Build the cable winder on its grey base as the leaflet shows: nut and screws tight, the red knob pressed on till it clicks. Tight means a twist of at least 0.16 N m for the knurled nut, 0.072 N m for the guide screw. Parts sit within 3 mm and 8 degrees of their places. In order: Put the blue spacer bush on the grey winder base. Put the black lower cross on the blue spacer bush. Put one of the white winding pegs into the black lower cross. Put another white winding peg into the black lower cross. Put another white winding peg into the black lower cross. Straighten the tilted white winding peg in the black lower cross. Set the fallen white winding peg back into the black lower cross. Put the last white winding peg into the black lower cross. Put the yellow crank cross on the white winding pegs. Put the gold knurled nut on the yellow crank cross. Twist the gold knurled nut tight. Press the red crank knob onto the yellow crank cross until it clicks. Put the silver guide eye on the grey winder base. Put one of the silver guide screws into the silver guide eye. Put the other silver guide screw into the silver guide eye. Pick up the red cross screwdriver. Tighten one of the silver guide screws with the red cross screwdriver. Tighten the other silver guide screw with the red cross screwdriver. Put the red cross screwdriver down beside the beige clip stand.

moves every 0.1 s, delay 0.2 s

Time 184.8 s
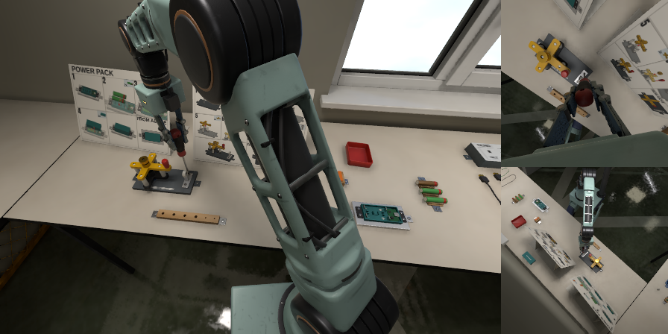C549 R444611369500600499566501575030e495520302

R499496499500475500500
R500497499500453501500
R501499500500443501500
R501500500500441501500
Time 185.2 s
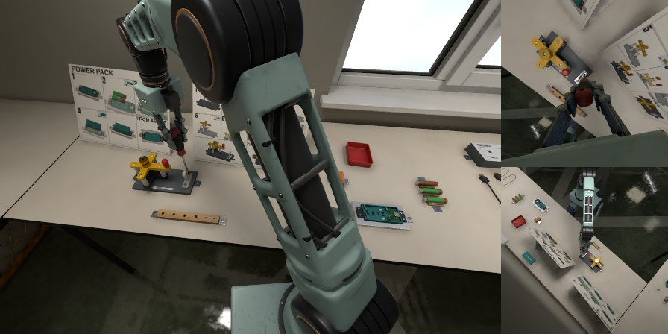C549 R444610369500600499554501584030e496520302

R500500500501441500500
R500500501501442500500
R500499500500441500500
R500500500500442501500e511503510
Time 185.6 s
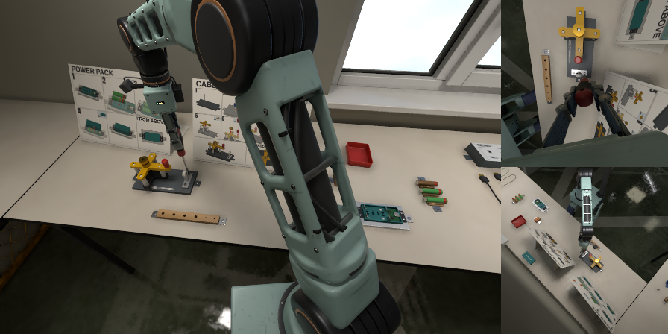C549 R444610369500600499469500595030e500520304

R500500500500442501500
R501500500500441500500
R500500500500442500500
R500500501500441500500
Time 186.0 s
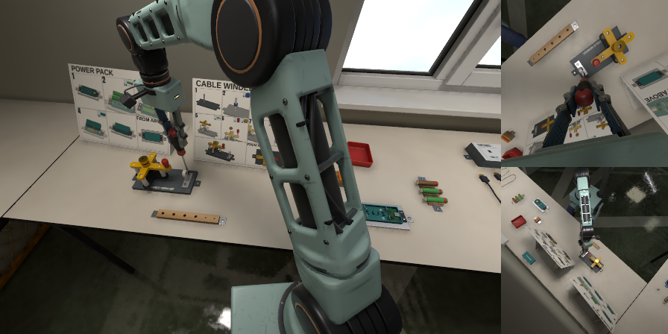C549 R444610369499600500406499535030e504520308

R500500501500441500500
R500500500500442501500
R500500500500441501500e511505512
R500500500500441500500
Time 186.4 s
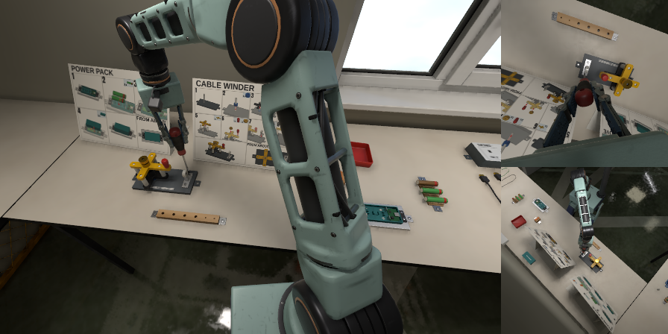C549 R444610369500600499414499449030e508522312

R499500500500441500500
R499500500500441500500
R500499500500442501500
R500500500500442501500
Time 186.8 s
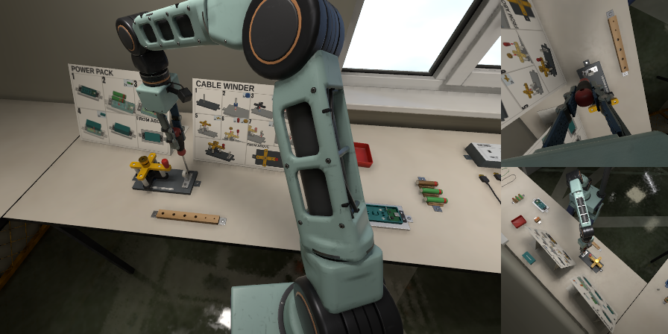C549 R444610369500600499487499401030e512524316

R500500500501441501500e510509512
R500500499501441500500
R500500499500442500500
R499500499500441500500
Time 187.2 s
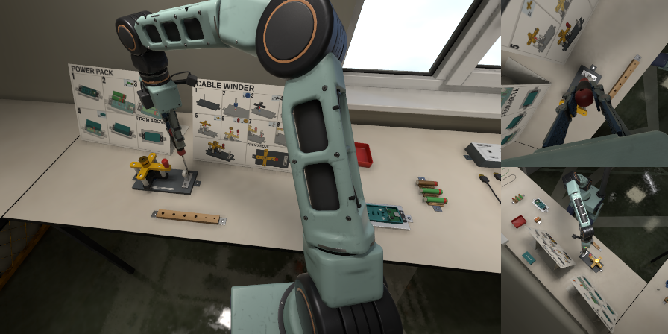C549 R443610369499600499569500428030e516527321

R500500500500441501500
R500500500500440501500e509512513
R501500500500441500500
R500501500500445500500
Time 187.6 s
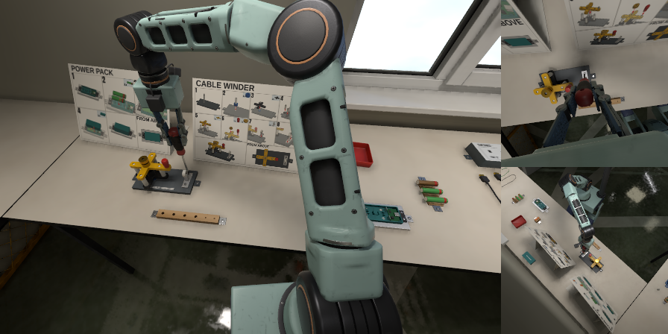C549 R443610369499600499600501509030e519531325

R500504499500467500500
R500506500500492500500
R500504500500523500500
R499503500500547500500e496493494
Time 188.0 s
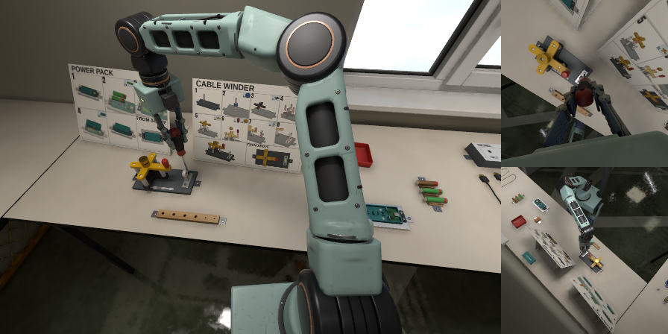C549 R443611369500600499568501573030e522536329

R499503500500557500500
R499503500500560500500
R499503501499561500500
R499503501500561500500
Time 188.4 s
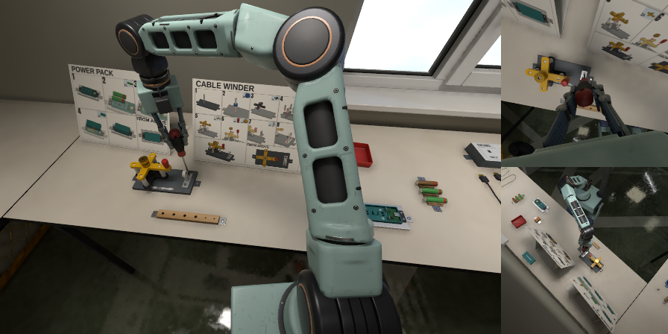C549 R443611369500600499596500526030e520533327

R499503500500560500500
R500503500500560500500
R499503501500560500500e492493490
R499503501500560499500
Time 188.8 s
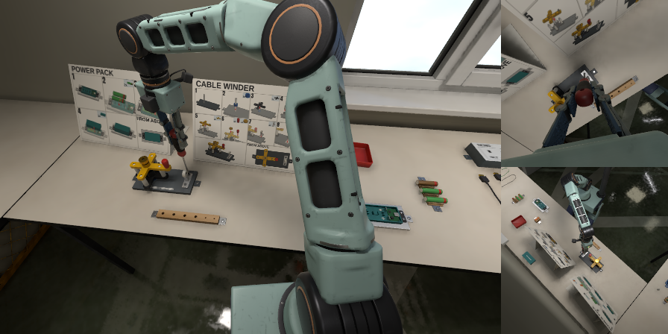C549 R443611369500600499580500440030e516528322

R499503500500561499500
R500503500500560500500
R501503500500560500500
R500503500500561500500
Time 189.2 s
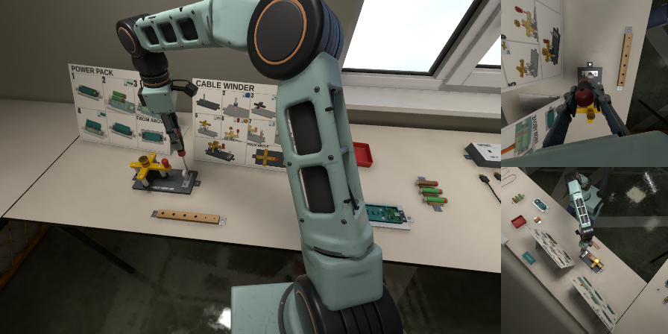C549 R443611369500600499503499400030e512525318

R500503500500561499500
R500503500500560499500e492496493
R500503500500560499500
R500503500499560500500
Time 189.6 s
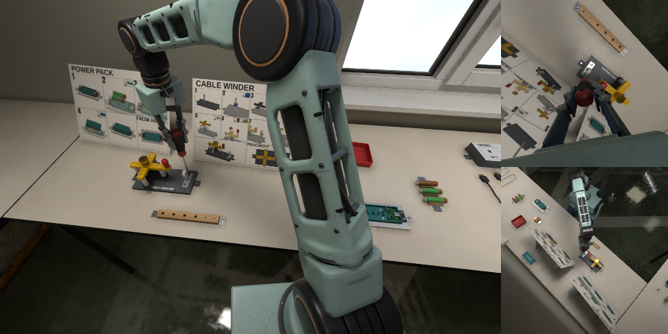C549 R444611369499600499424499435030e508522313

R500503500499561499500
R500503500500560499500
R500503499500560499500
R500503500500560499500
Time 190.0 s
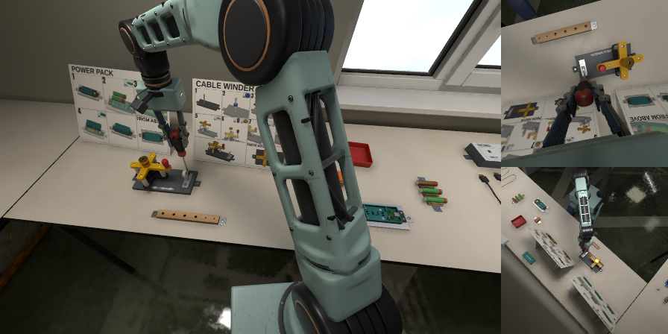C549 R444611369499600499402499519030e504521309

R500503500499560499500
R500503500499561500500
R499503499500560499500
R499503499500561499500
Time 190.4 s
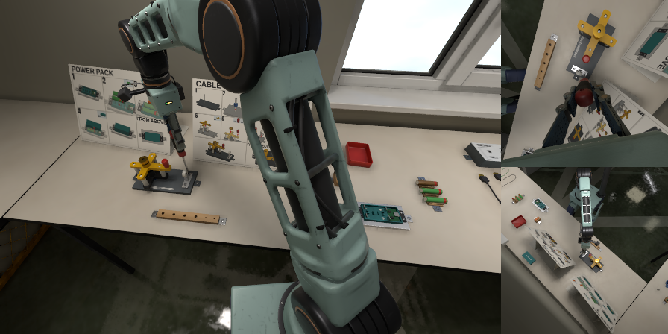C549 R444611369499600499454501589030e500520306

R499503500499560499500
R499503500499556500500e494501497
R499503500500536500500
R499503500500513500500
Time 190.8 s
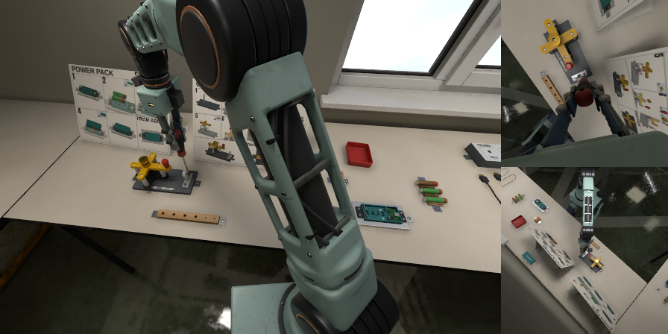C549 R444611369499600499540501592030e496520302

hold
hold
R500499500
R500496500500497500500
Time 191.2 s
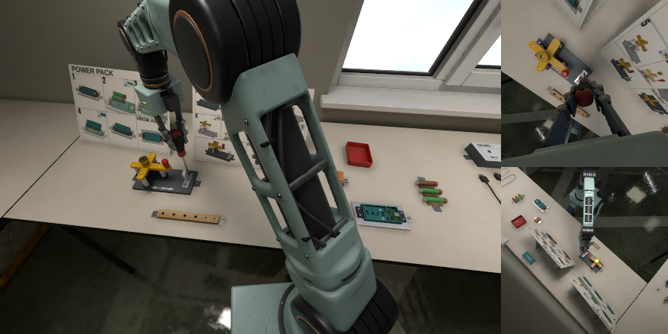C549 R444611369500600499566501575030e495520302

R500496500500476501500
R500497500500453501500
R501499500500443501500
R500500500500441500500
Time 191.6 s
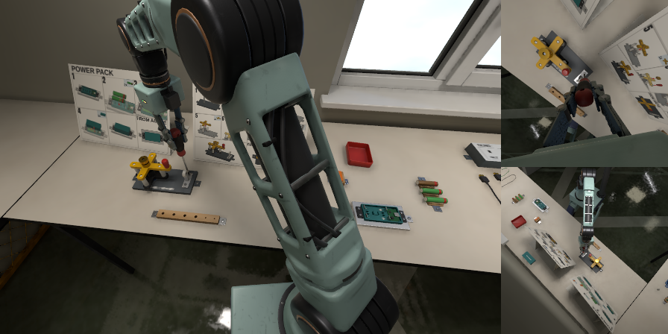C549 R444611369500600499554501584030e496520302

R500500500500441500500
R500499500500441501500
R501500500500441501500
R501500500500441501500
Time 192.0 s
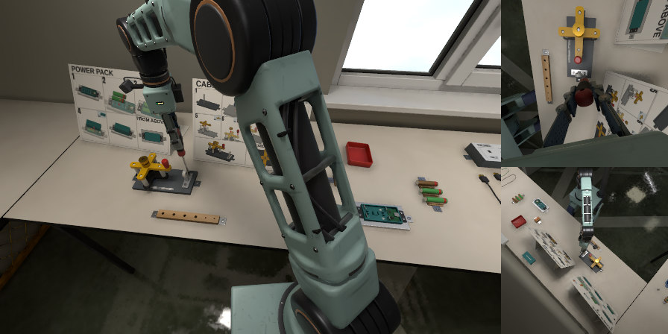C549 R444610369500600499470501595030e500520305

R500500501500441500500
R500500501501441500500
R499500500500442501500e511503510
R500500500500441501500
